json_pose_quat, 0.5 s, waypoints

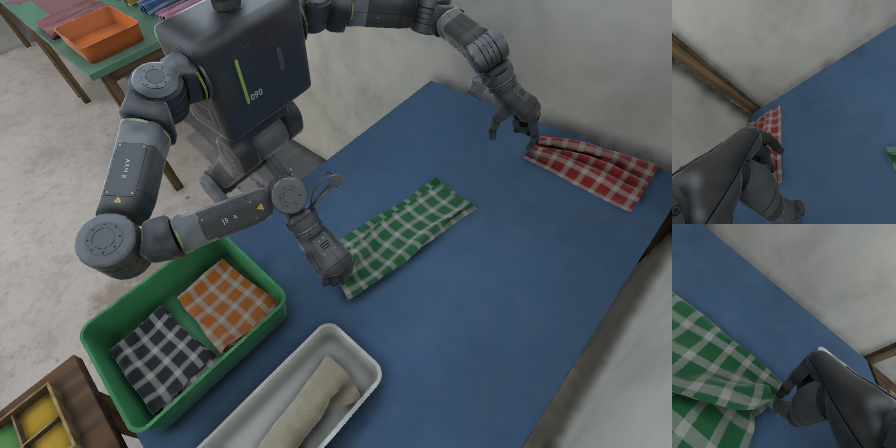R 459 -204 46, 0 0 -100, 99 -12 0, 0, tips 15 36 125, 17 51 125, 6 45 64, -10 42 57, -22 41 52. L 569 314 107, 0 0 -100, -98 -18 0, 48, tips 15 -4 124, 15 -89 125, 6 -44 74, -10 -41 66, -21 -39 59. Base. Camera 778 -454 740, -48 39 -79, 74 66 -12
{"right": {"position": [0.459, -0.204, 0.046], "rotation": [0.001, 0.749, 0.663, -0.001], "gripper": 0.000, "thumb": [0.015, 0.036, 0.125], "index": [0.017, 0.051, 0.125], "middle": [0.006, 0.045, 0.064], "ring": [-0.010, 0.042, 0.057], "little": [-0.022, 0.041, 0.052]}, "left": {"position": [0.569, 0.314, 0.107], "rotation": [0.000, 0.767, -0.642, 0.000], "gripper": 0.048, "thumb": [0.015, -0.004, 0.124], "index": [0.015, -0.089, 0.125], "middle": [0.006, -0.044, 0.074], "ring": [-0.010, -0.041, 0.066], "little": [-0.021, -0.039, 0.059]}, "base": [0.000, 0.000, 0.000]}

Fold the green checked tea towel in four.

{"right": {"position": [0.475, -0.200, 0.083], "rotation": [0.005, 0.749, 0.663, 0.000], "thumb": [0.016, 0.045, 0.122], "index": [0.018, 0.043, 0.123], "ring": [-0.010, 0.041, 0.059], "little": [-0.021, 0.041, 0.053]}, "left": {"index": [0.015, -0.090, 0.125], "middle": [0.006, -0.043, 0.075], "ring": [-0.010, -0.040, 0.066], "little": [-0.022, -0.040, 0.058]}}
